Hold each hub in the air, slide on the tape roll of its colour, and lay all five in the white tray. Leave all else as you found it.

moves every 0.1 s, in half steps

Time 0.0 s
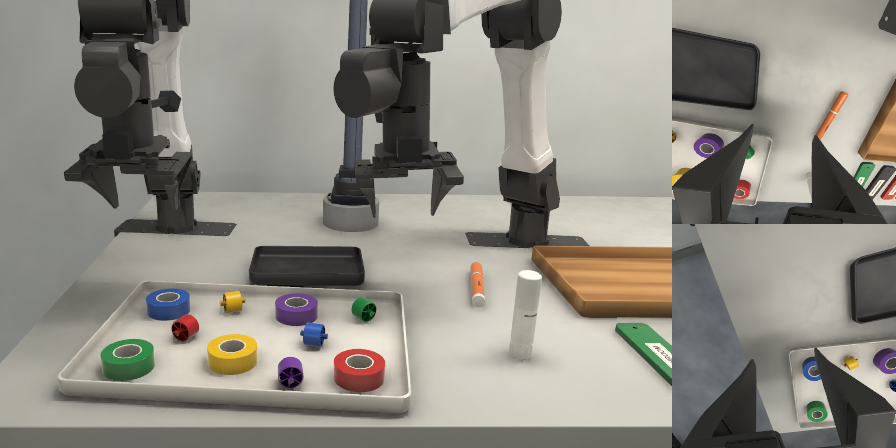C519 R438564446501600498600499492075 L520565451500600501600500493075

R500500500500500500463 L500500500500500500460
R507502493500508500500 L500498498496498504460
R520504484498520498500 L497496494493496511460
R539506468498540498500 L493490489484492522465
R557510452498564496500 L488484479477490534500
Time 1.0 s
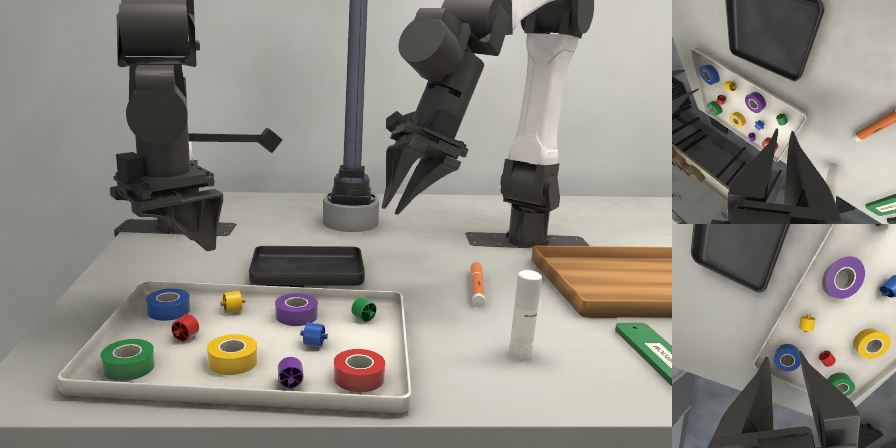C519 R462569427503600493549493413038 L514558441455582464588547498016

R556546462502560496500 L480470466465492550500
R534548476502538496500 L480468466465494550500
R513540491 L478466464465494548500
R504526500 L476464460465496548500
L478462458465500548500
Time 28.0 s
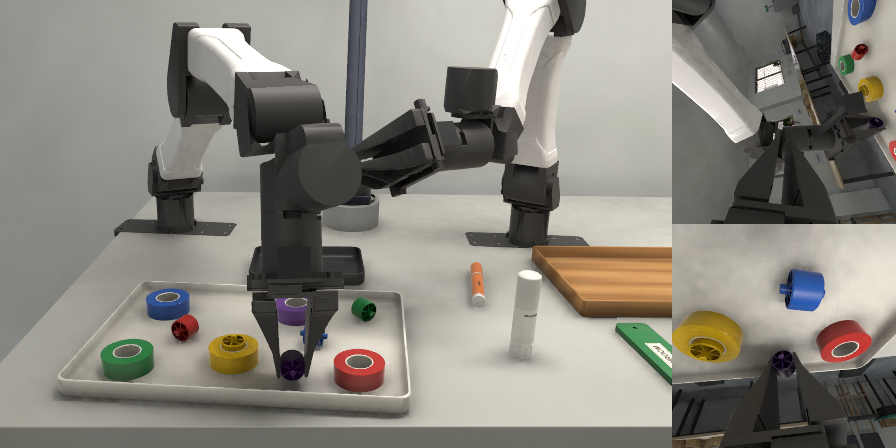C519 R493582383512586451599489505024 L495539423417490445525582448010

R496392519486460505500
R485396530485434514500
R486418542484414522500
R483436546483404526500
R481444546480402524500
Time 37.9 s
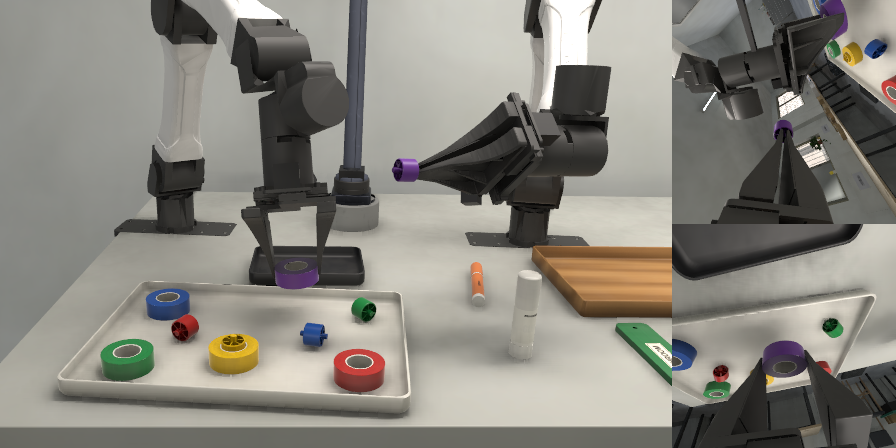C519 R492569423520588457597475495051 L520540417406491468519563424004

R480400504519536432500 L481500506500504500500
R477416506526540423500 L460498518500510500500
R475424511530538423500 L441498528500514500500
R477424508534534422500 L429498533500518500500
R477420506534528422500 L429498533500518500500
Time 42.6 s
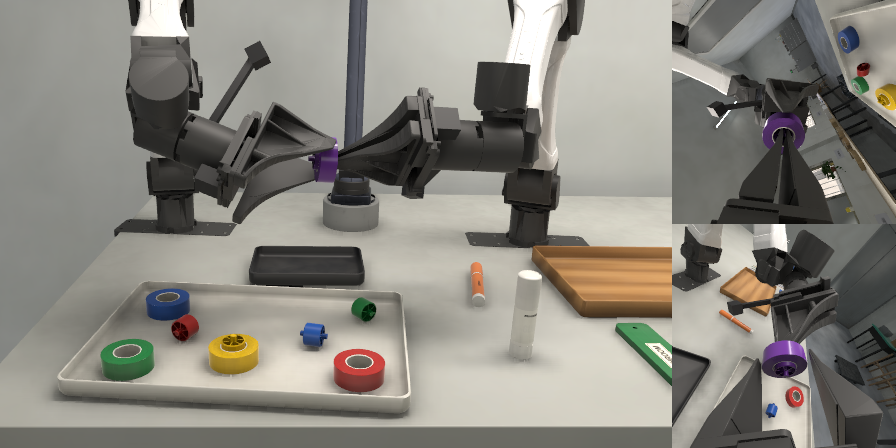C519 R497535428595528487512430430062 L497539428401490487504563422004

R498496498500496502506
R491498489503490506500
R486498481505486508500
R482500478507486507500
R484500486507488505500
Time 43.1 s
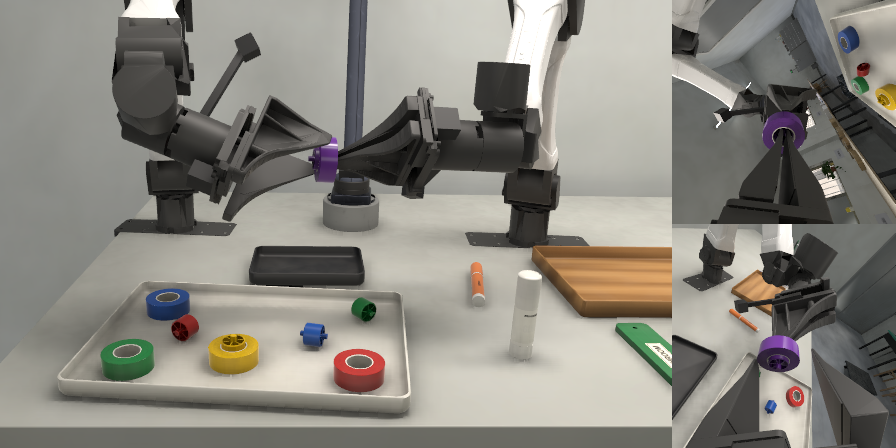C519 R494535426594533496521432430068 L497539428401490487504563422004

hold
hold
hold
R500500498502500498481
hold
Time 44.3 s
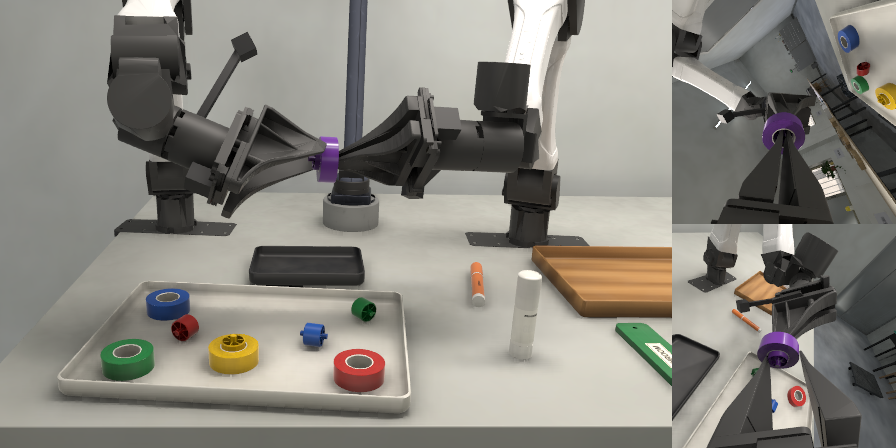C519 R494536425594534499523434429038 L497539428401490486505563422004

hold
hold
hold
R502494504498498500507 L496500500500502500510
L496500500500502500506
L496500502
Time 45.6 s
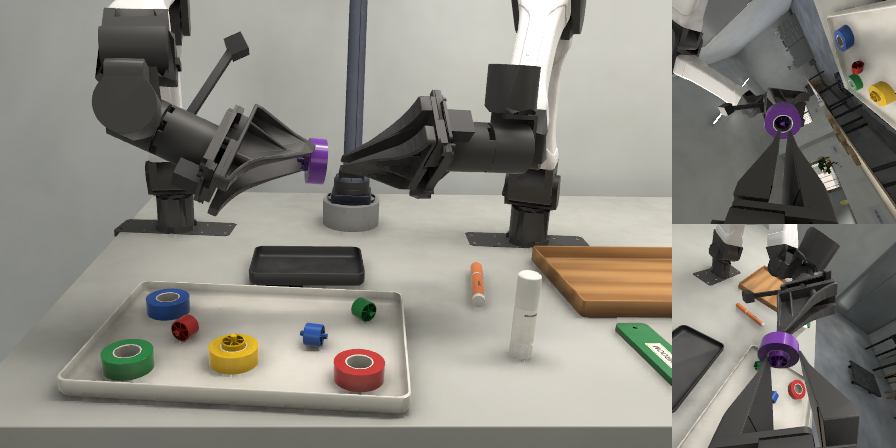C519 R490537424591541497529432432038 L503539427403490479510565424010

R485542493462496558500 L570500461517454506500
R495554494457492569500 L570498455517448508500
R508560497457486573500 L570498453517446510500
R514558499457480573500 L572500452517446512500
R516556498459474573500 L568500455515450512500
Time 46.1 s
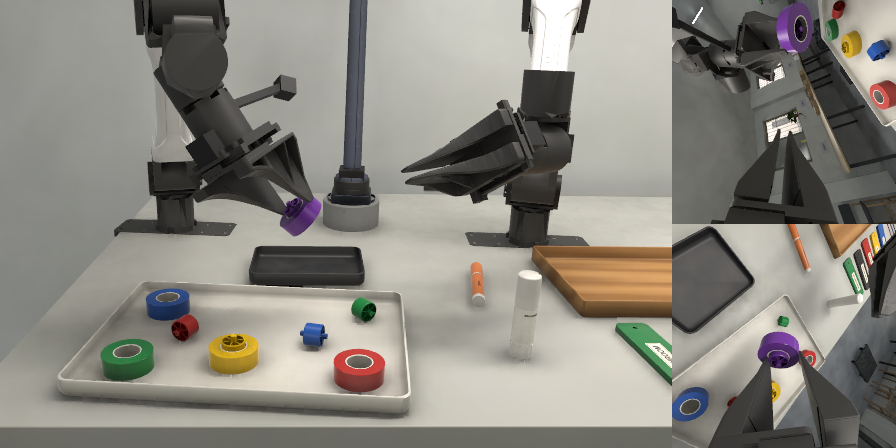C519 R491552423554582482573444462038 L520540415422490438533577445010

R516558496462472576500 L562500459511456511500
R516564494464470578500 L549498469509466509500
R514570495466466576500 L534500478507476507500
R512578495471468567500 L521500488503486506500
R510588499481476550500
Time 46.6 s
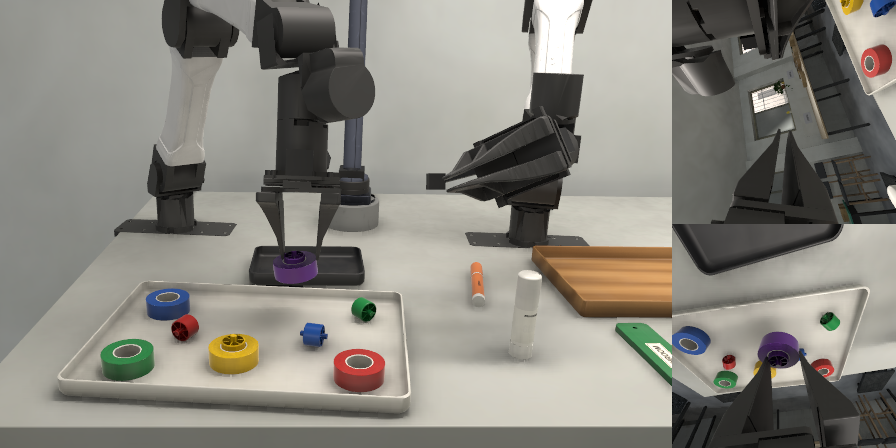C519 R494570422504593464600493495038 L529539409438489422539582457010

R506582499489486529500
R502564502495492515500
R500540500 L502500500502498500500
R500526498
R500518500
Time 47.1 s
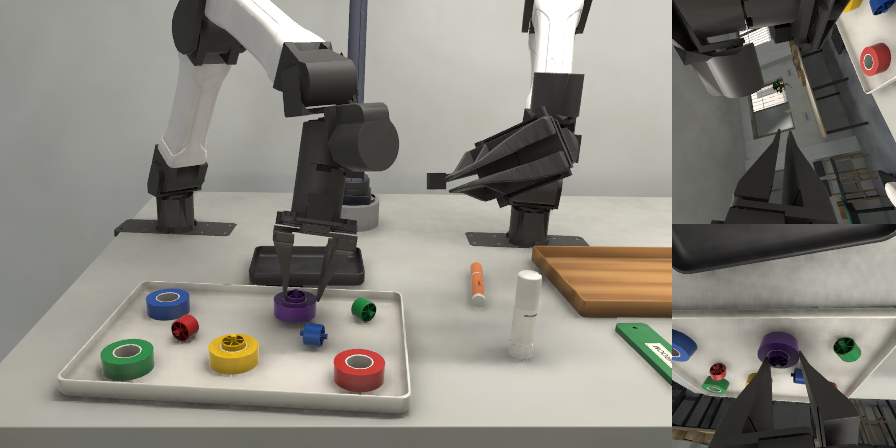C519 R495581422498592461600502499038 L529539410438490422539582458010

R502514502
hold
hold
R500506502500500500512
hold
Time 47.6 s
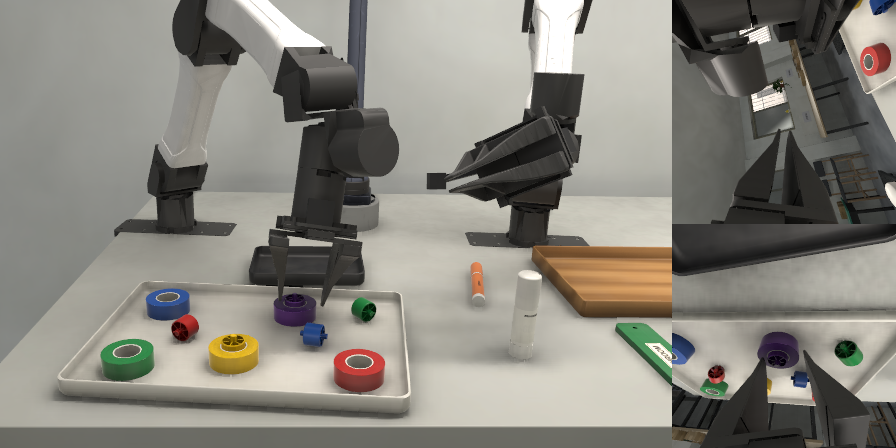C519 R495582422498592461600502499050 L529540409438490422539582458010

hold
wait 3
R500480500498498500500 L517498494498494500505
R506458497498496498500 L537498488498490500500
R526444497506480497500 L558498478498484500500
R548440501514462499488 L568496473498480500500
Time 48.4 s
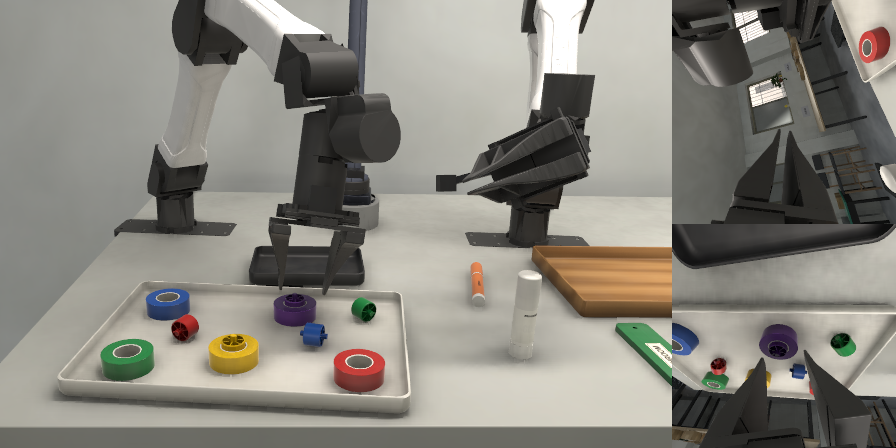C519 R495578422499592461600502501050 L534540408442489419541581459010

R573458503518442498500 L558494478498482500500
R583486504520430496500 L539494486498488500500
R569522507520438498500 L519498494
R547542509518454500500
R523546508513476505500 L504498500500498502500
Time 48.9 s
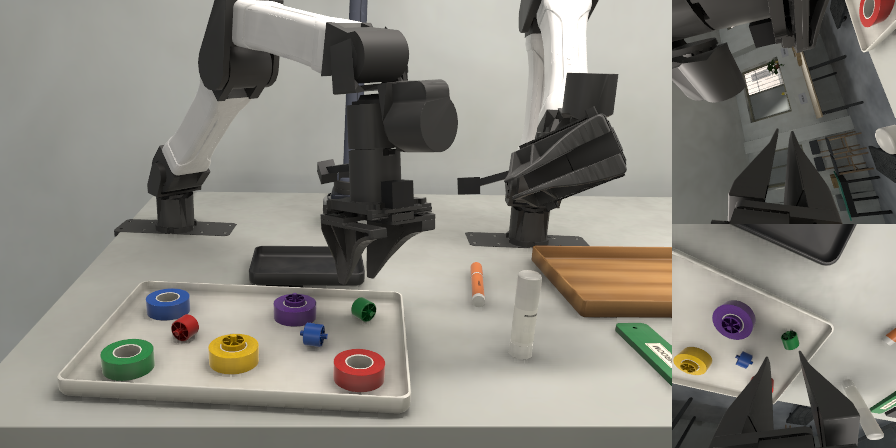C519 R513574422518596479587494550038 L544539403450489414545581463015

R507536505
R499518506504498504500
hold
hold
hold
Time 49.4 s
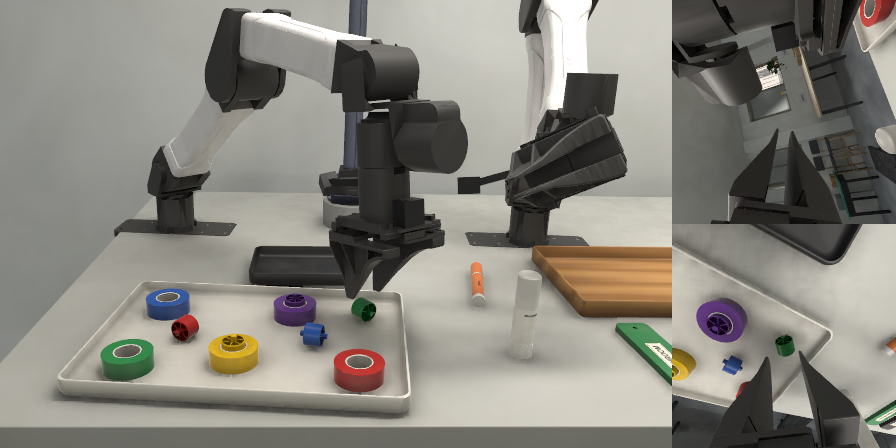C519 R514578422518597481585494553038 L544539403451489414545581464015

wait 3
R500516504
R500526504
R500536504502496500500
R502540504
R505534506
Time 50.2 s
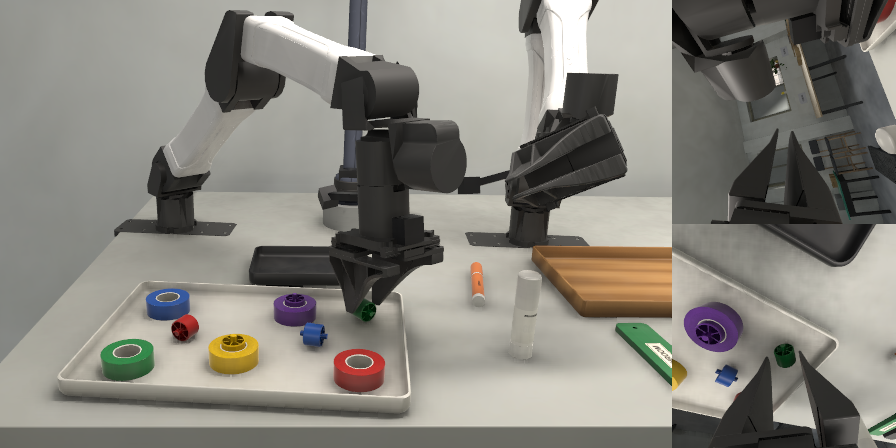C519 R515584423518597483584494554038 L544539403451489414545581464015

R502520502500498500500
R502510502
hold
hold
hold
R502504502500498500480
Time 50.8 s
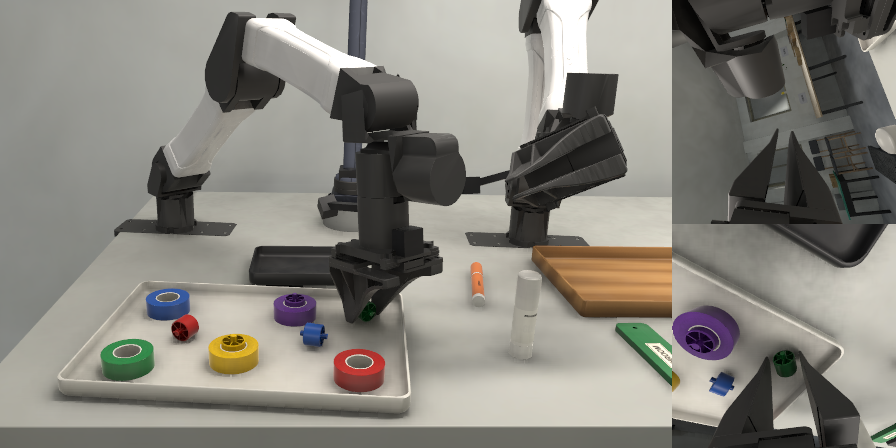C519 R515587423518597482584494554038 L544539403451489414545581464015

hold
hold
hold
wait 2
R502478500498500498490 L489498507500504500500
R502448498496502496500 L471498513500508500500
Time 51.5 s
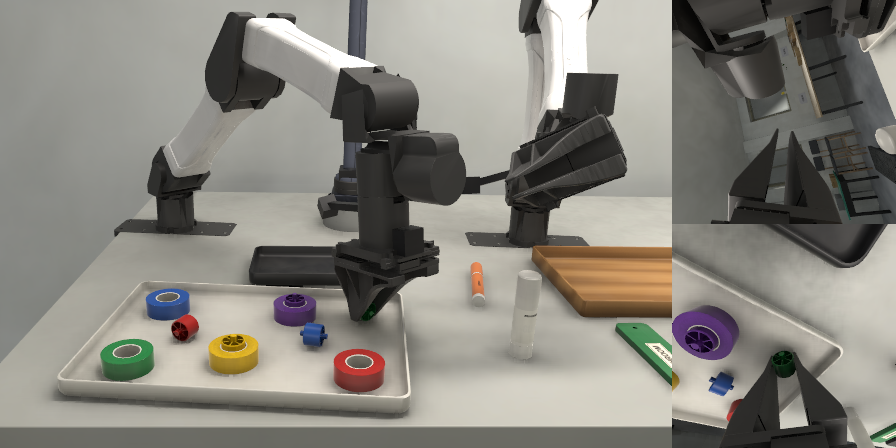C519 R514586422518597482584494554024 L543539404451489414545581463015

R496414496495512492500 L448496519498514500500
R485390491493526487500 L424496528498522500500
R466386481492552479500 L411496533500526500500
R449396475491576471500 L405496534500526500500
R439412472494590464500 L403498536500526500500
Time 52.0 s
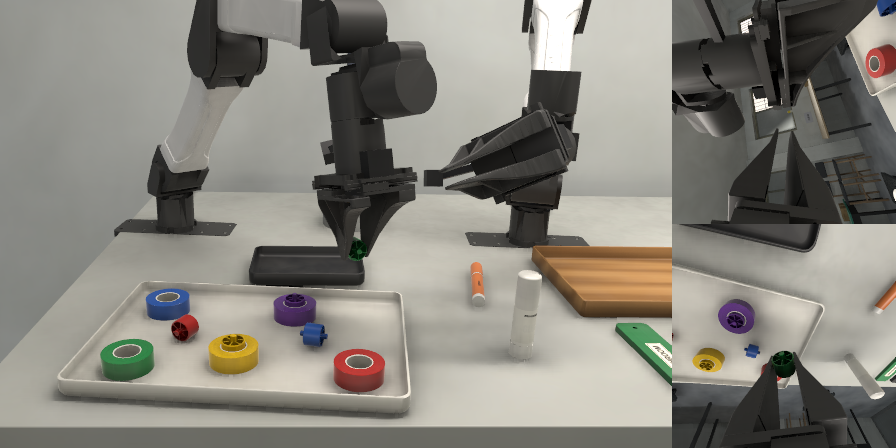C519 R508563419522593471596484524024 L525538411436488424537582456015

R439424474494592460500 L405500538500526498500
R443428474494590456500 L405500538500526498500
R445428477491588455500 L407500536500526500500
R445426475491586451500 L415502531500522500500
R452428481491580449500 L430502527500518498500
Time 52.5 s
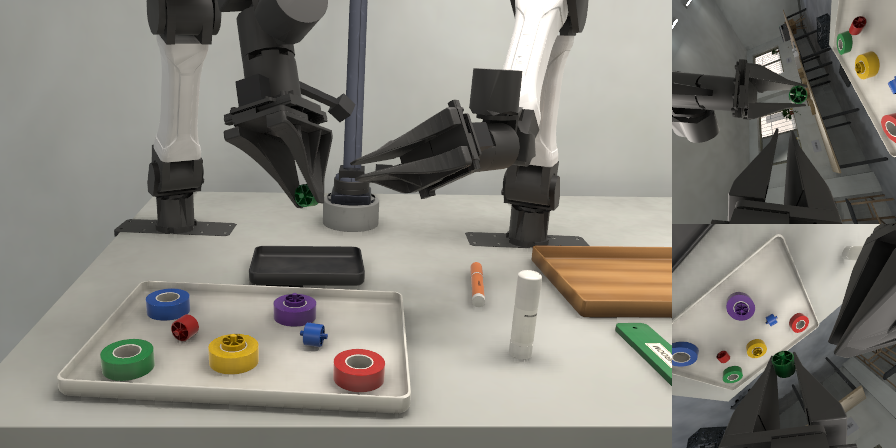C519 R494545413523582448575451455024 L502538420421488440527582449015

R475442494491566455500 L450498519500512498500
R501458510494548464500 L467498511500508500500
R513478513498528478500 L483502506
R518492514
R513496511
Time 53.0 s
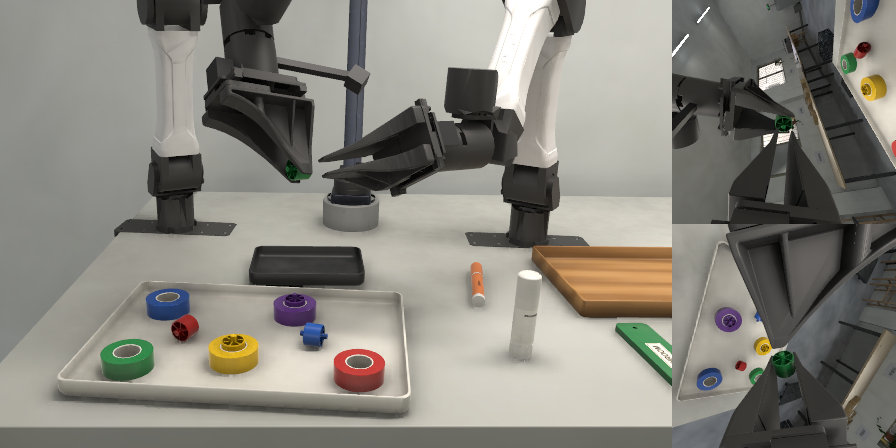C519 R493537415522575438540435435024 L495538423417489445524582447015

hold
hold
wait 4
L492502497
L487502495502500498500
L483502494
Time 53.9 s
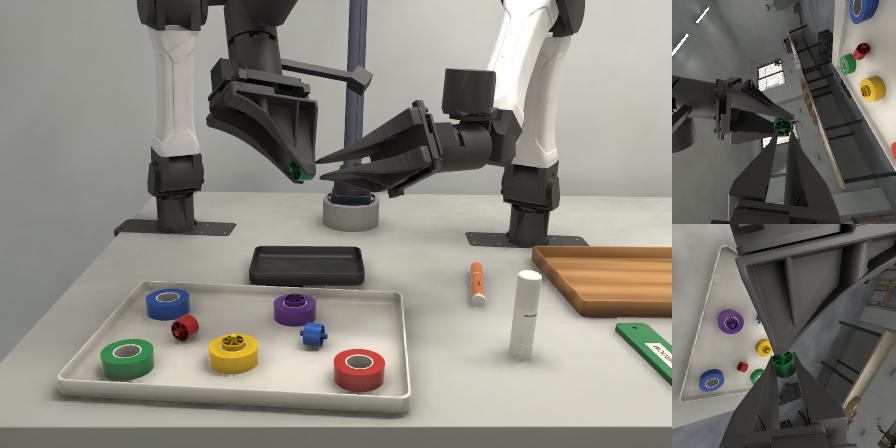C519 R493537416523576439540435435024 L494539423417490445524582448015

L481500490502498498500
L483500490
L489500491
hold
R504490500
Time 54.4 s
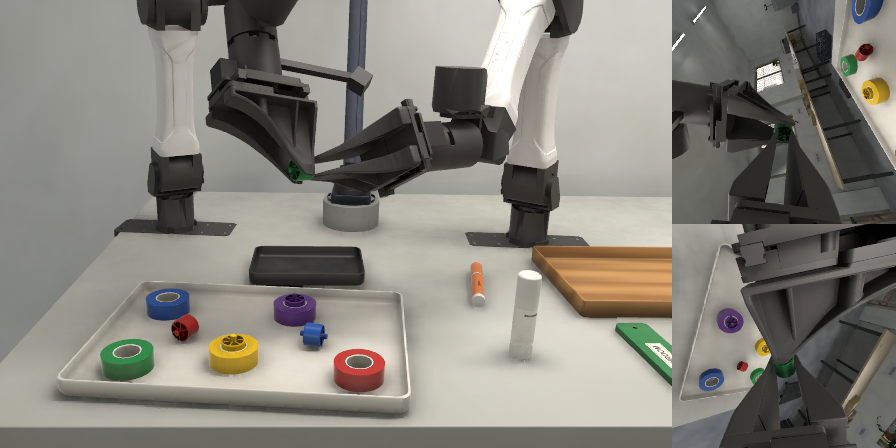C519 R493537415522576438540435435024 L491539421417490444525582449015

L496502496500500498485
hold
hold
hold
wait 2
R506490501498498498520
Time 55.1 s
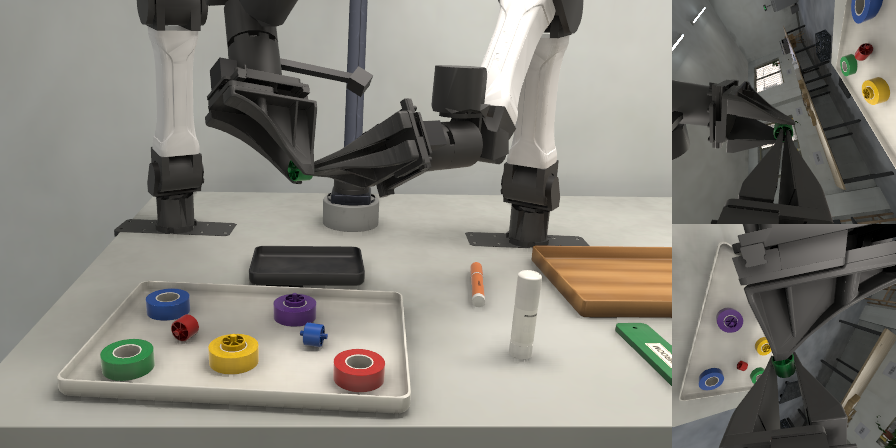C519 R493537415522575438540435435024 L491539421417491445525582448004

hold
hold
R504492500
R495492492498500498523
R482494482
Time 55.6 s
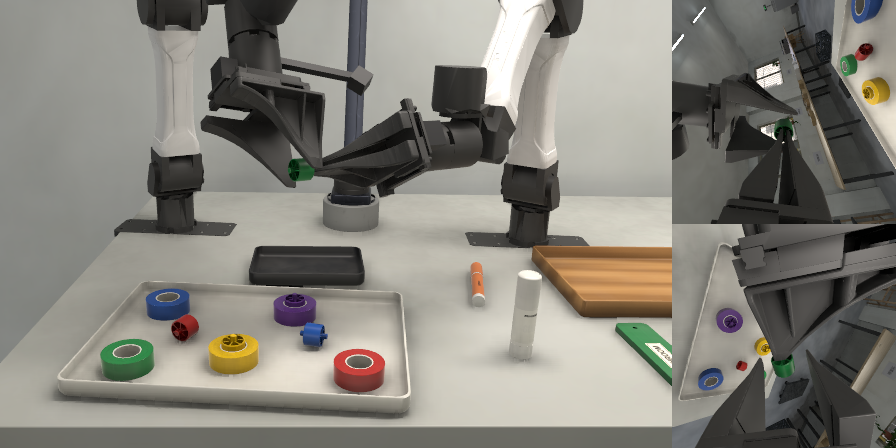C519 R493537415522575438540435435066 L491539421417491445525582448004

R456502466499498506500 L502502502498500500500
R428520449500494518500 L513500509498502498500
R410544443503488532500 L518502518494512497500
R404566446508482541500 L520500518485526493500
R402580450511476547500 L520500516477534490500
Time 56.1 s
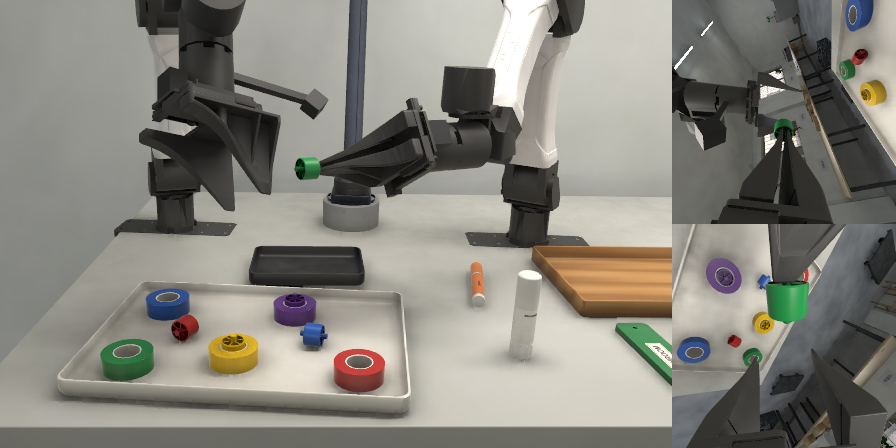C519 R478543405514578439553442438067 L493539423414491449524580445004

R404582450515474549500 L516498516473540491500
R405584451519472546500 L512496515473538493500
R407586451519470544500 L509496511477534494500
R418588460518472538500 L507498509481526496500
R437588474517480528500 L505498506486518497500
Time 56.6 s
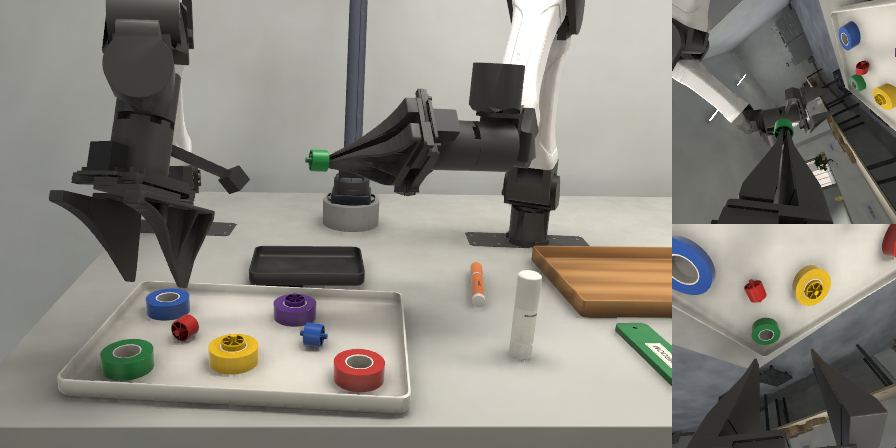C519 R455563392495586449584476451067 L497539427403490480509566425004

R462574486514488517500 L502498502492510499500
R481552492 L502498498
R493528495
R496514498
R494510501500500502500
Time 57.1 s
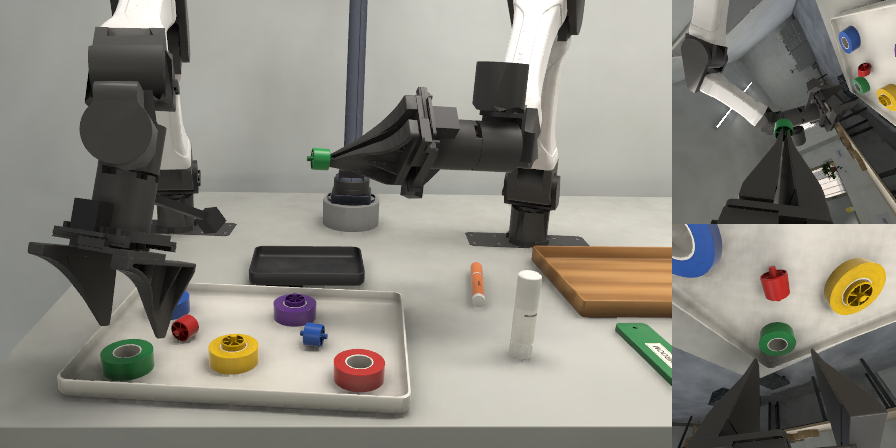C519 R449576389490588454589487456067 L497539428401490486504563422004

hold
hold
hold
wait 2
R492504499498502500500
R490510499
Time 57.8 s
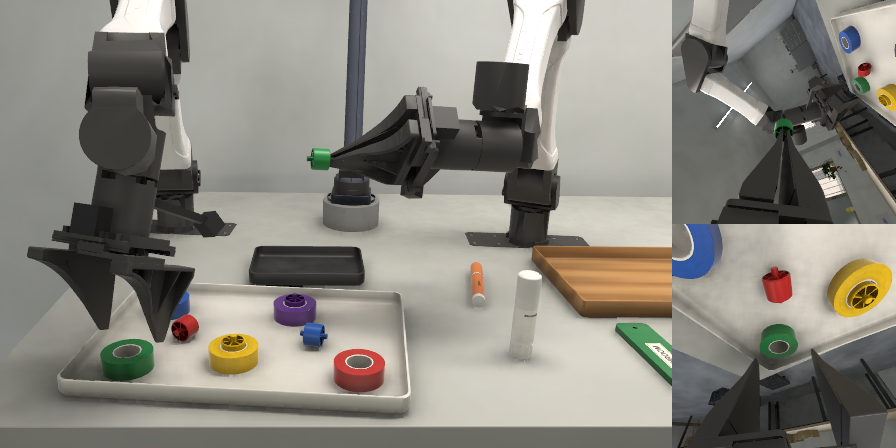C519 R448577389490588454589487456067 L497539428401490486505563422004

R490528501500502502500
R492542501
R496540500
R496530500
R494518501
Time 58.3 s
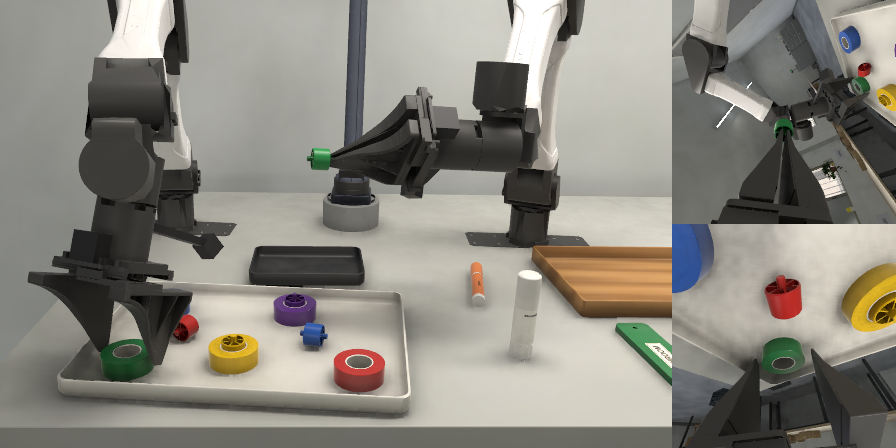C519 R448584389490588454589487456067 L497539428401490486505563422004

hold
hold
R498510500504500502460
R496510500502500502460
R494508501502502502460
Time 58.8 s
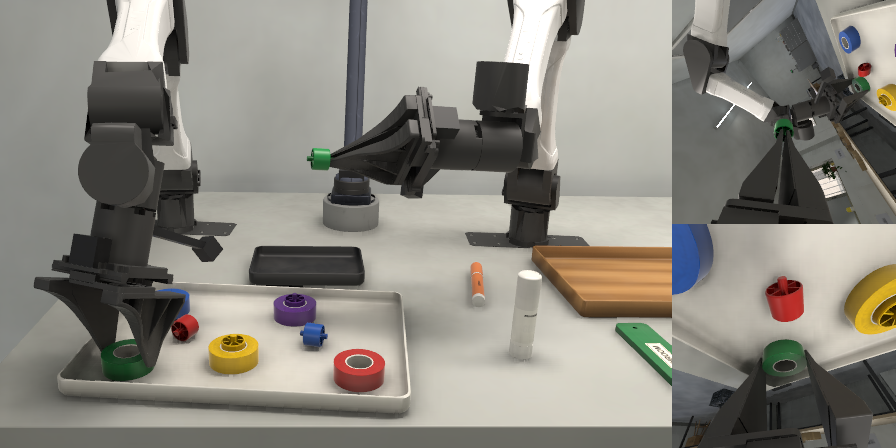C519 R448585389489588454589488456051 L497539428401490486505563422004

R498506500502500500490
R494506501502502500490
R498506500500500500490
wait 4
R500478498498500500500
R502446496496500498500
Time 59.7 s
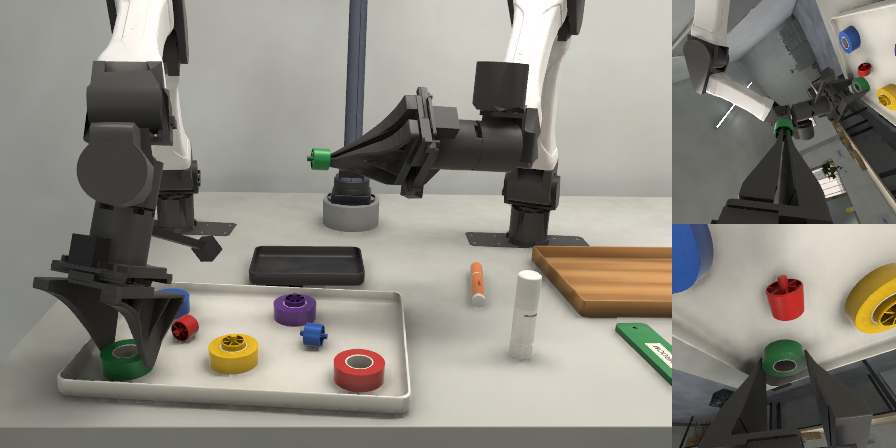C519 R448584389490588454589488456051 L497539428401490486505563422004

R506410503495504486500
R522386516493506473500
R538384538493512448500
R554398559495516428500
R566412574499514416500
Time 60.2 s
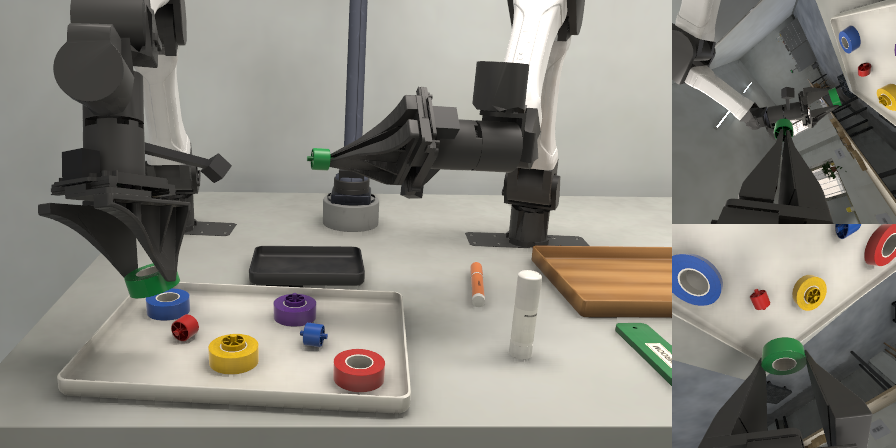C519 R454561396514586452577460451051 L497539428401490486505563422004

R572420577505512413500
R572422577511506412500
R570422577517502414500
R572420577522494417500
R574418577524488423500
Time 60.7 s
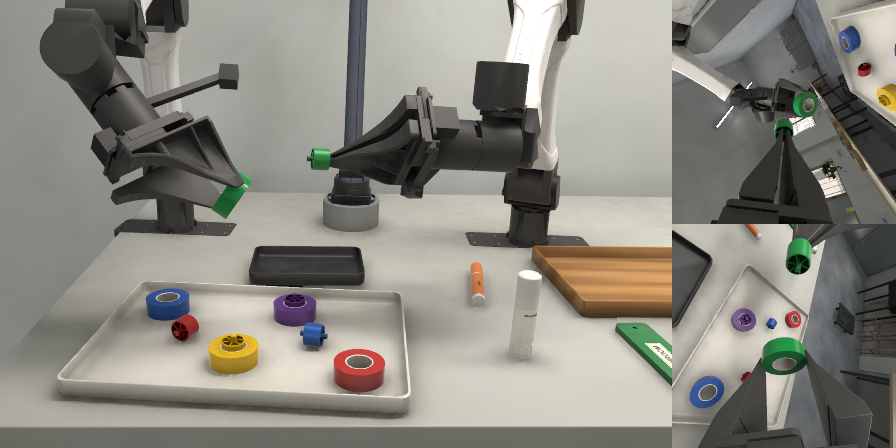C519 R472543417569561462530427439051 L497539428401490486505563422004

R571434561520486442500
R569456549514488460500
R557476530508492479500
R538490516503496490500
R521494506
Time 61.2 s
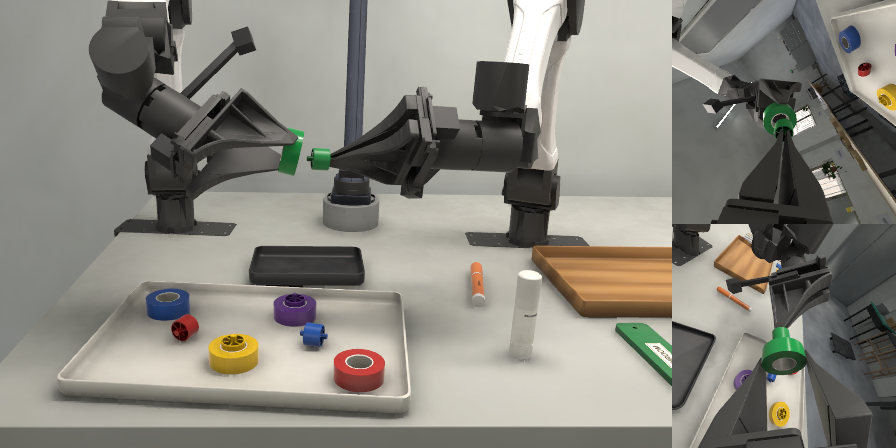C519 R487534426587541474513429431051 L497539428401490486505563422004

hold
hold
hold
R502494504
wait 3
R509496505498504500500
R515496507498506500500
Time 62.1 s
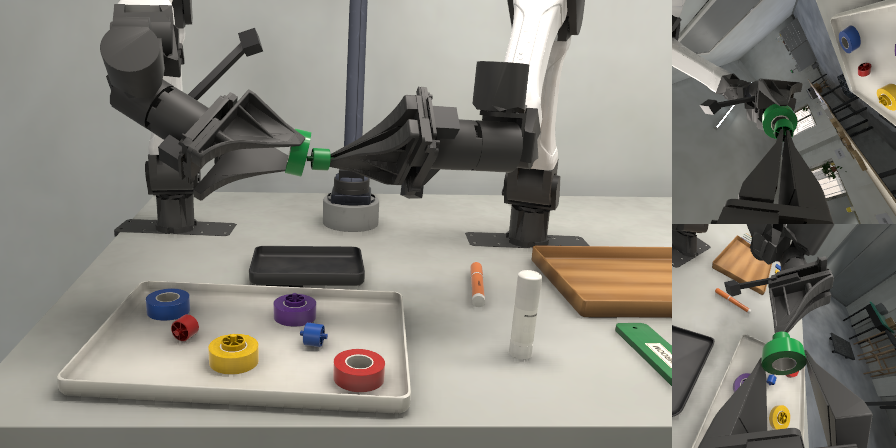C519 R489534427587541473512429431051 L497539428401490486505563422004

R515498505
R510498501
R508502499
R506506497500500498500
R503506494500498496500
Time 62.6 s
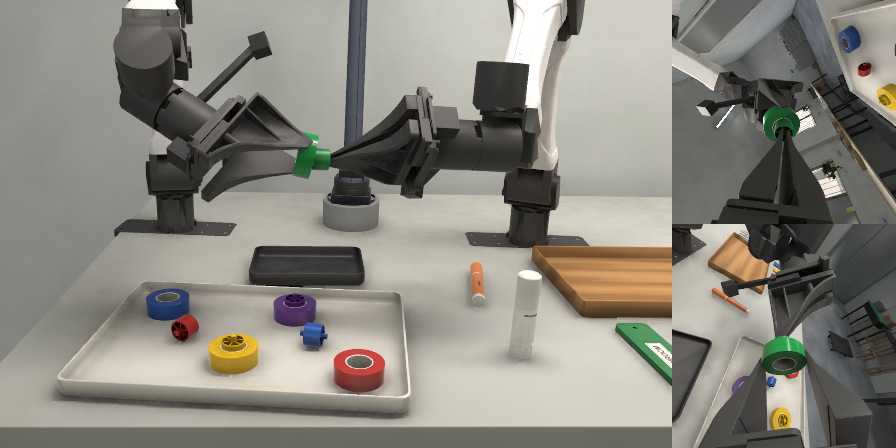C519 R490535427587541471510429431051 L497539428401490486505563422004

R501504494499494494500
R506502497499486490500
R506502497501484488500
R508500501502482484500
R510500503502482484500
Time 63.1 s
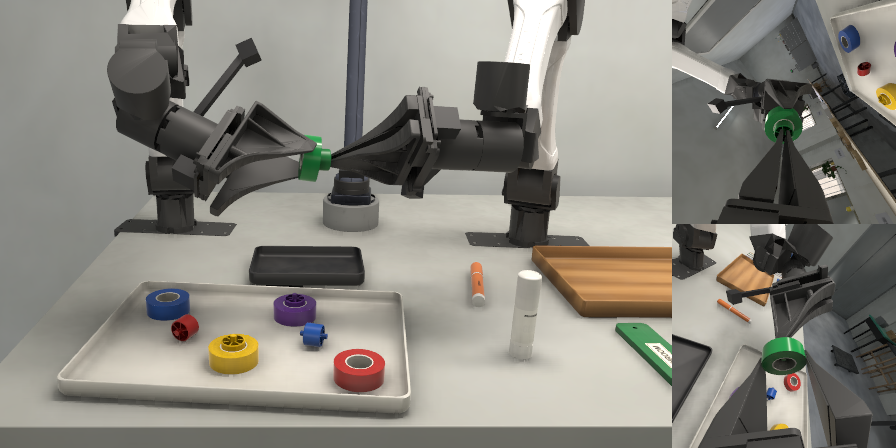C519 R492536427593532482511429431051 L497539428401490486505563422004

R515500507503484486500
R513502507503490490500
R516500502502494498500
R516498500498496504500
R514496503498500504500
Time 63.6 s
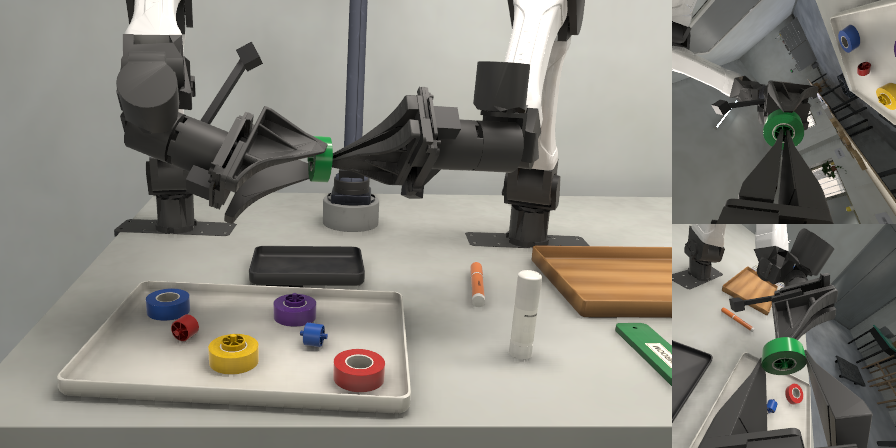C519 R495536428595530488513429430051 L497539428401490486505563422004

R511492505498504500500
R509492505
R505494506
hold
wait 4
R500494504498500500511
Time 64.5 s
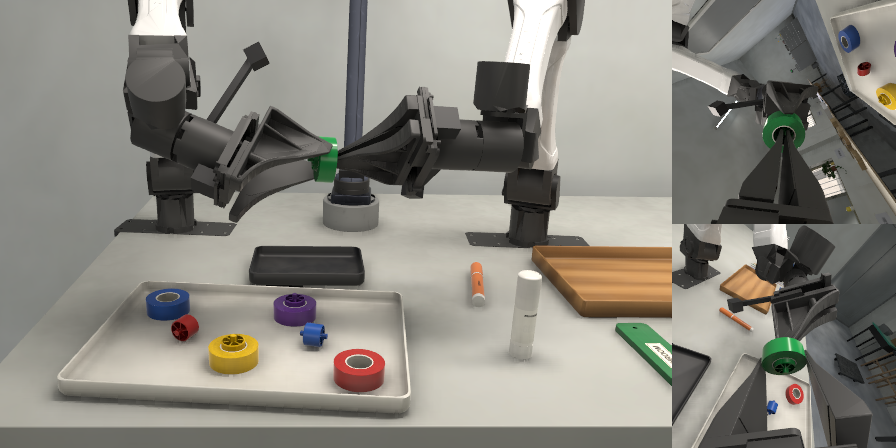C519 R496536428595530487512430430051 L497539428401490486505563422004

hold
hold
hold
R498498498500496502506
R491498489502490504500
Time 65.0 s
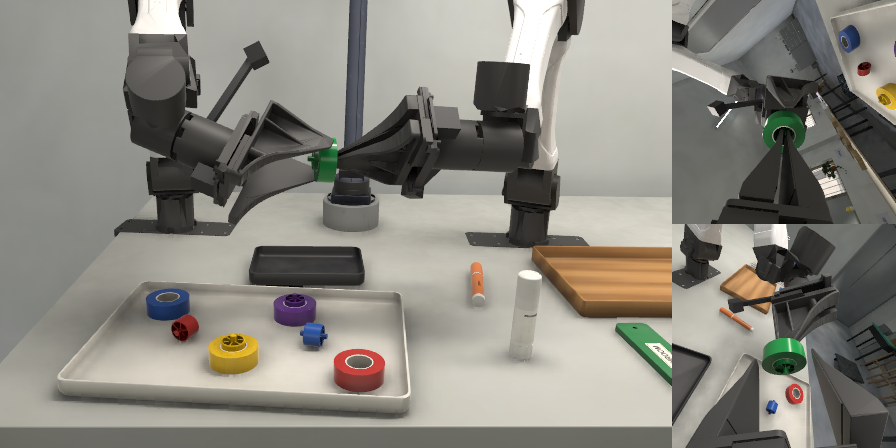C519 R496536428594530487513430430068 L497539428401490486505563422004

R488496483505484506500
R486496481507484505500
R489498489506488503500
hold
R498498496
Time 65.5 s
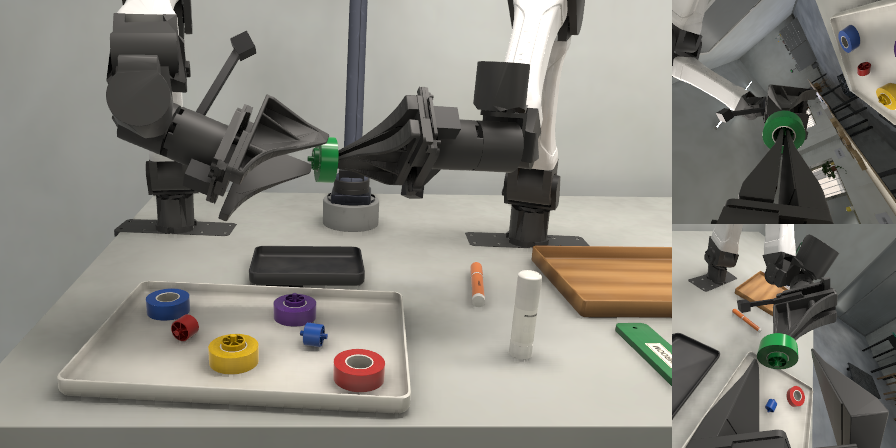C519 R493535425594534498523433430068 L497539428401490486505563422004

hold
R498498496502500500481
R498500498
hold
hold
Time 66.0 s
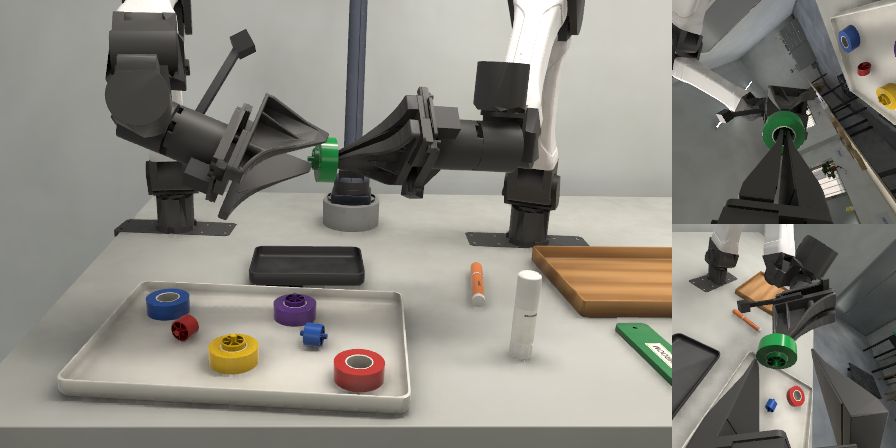C519 R493535425594534498523433430068 L497539428401490486505563422004

hold
hold
R502500500
R506500503500500500500
R504500502500500500486
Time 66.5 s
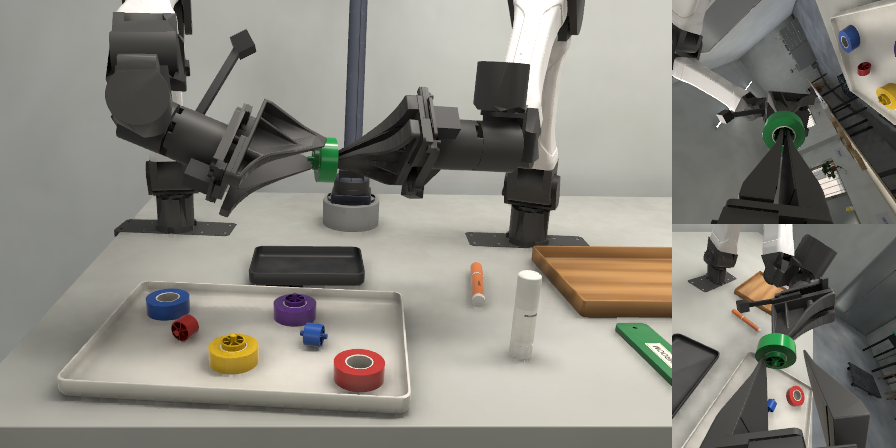C519 R494535425594534498523433430049 L497539428401490486505563422004

R504500504
hold
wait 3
L498500502498502500510
L498500502498502500506
hold
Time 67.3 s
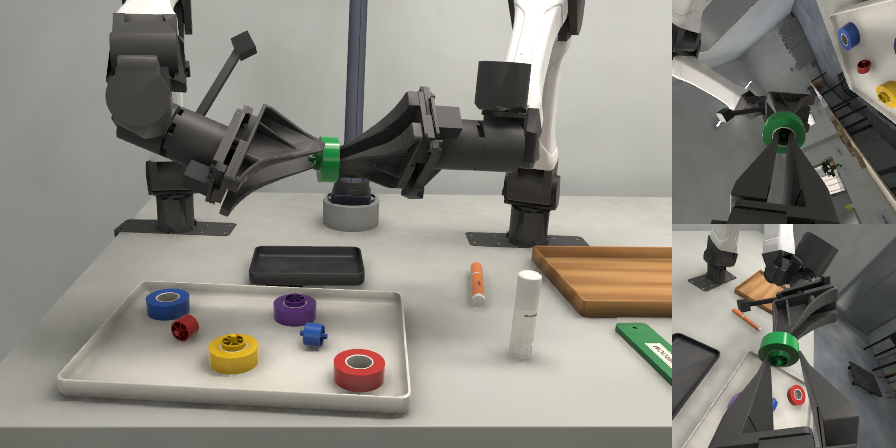C519 R494535425594534498523433429038 L497539427402490486505562422010

hold
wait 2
R494496501 L504500502
R473496493498500500500 L517502504500500500500
R451506477491504513500 L516502502506490501500
R427528451480514536500 L508502495517476504500
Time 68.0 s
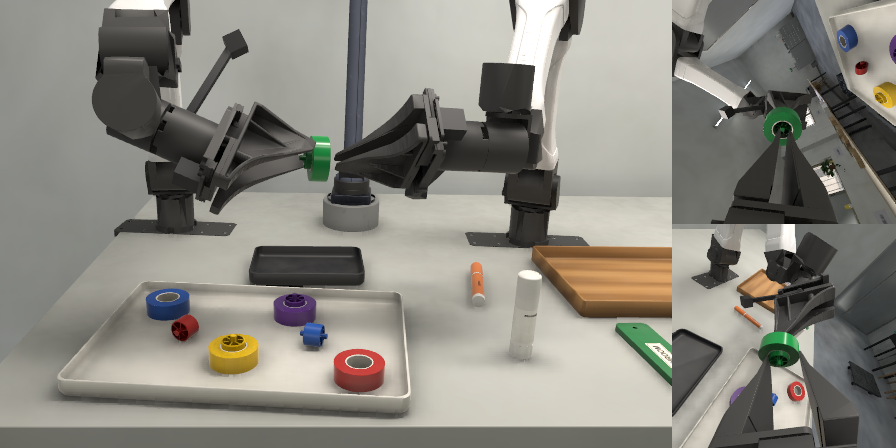C519 R489536424593538497525433431038 L499539428402490483507564423010

R417546438470518557500 L497500488523464508500
R421554434467516570500 L488498485525460509500
R429558433468510576500 L482498486523462512500
R430562429470506581500 L482498486521466510500
R426562429477502585500 L487500489517474508500
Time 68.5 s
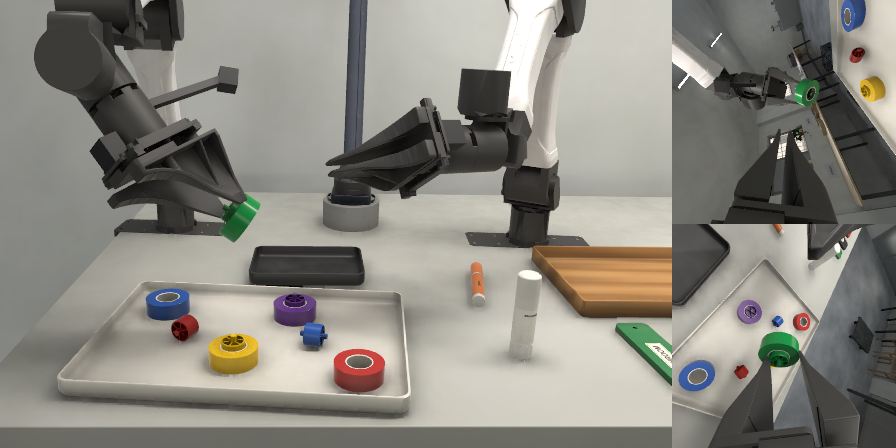C519 R472548409561575473553437444038 L497539424411489455521577440010

R427562431483498586500 L491498495511484507500
R429564433487494586500 L496498498506490503500
R429570435491492587500 L498498500
R440580448497492573500
R461592470503496548500
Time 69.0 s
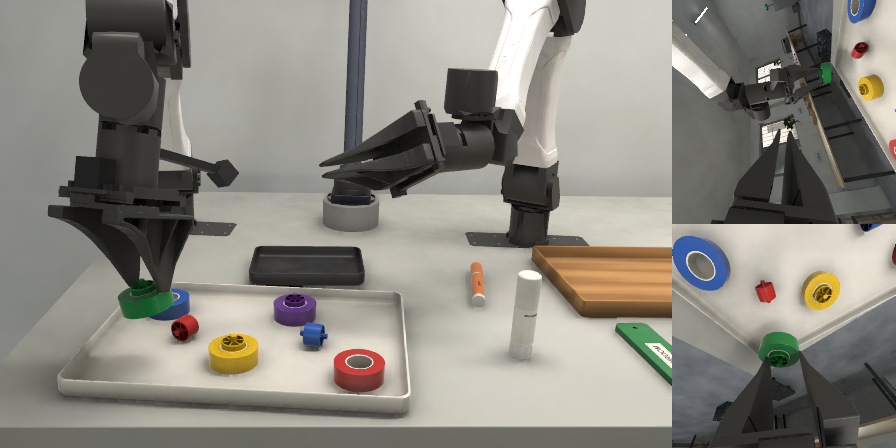C519 R453567390492592461587487453038 L495539423417490445525582448010

R479586488503498526500
R493560493
R498536498500498504500
R502524500500498502500
R502520502
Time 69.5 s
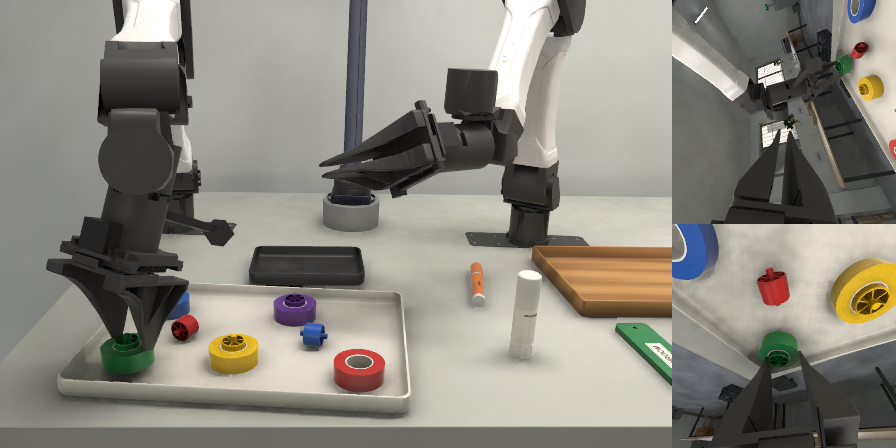C519 R450580388482590461588497453038 L495539423417490445525582448010

R500518502
hold
hold
R502504500500498502513
hold
